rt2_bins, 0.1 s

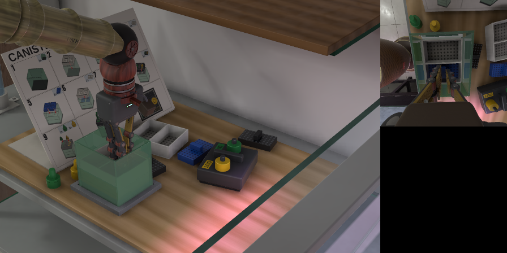R 518 142 947, 0 2 -100, 97 23 0, 11. Base. Camera -44 -833 1681, 53 69 -50, 79 -61 0

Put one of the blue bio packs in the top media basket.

0 128 128 127 129 127 128 203 128 128 128
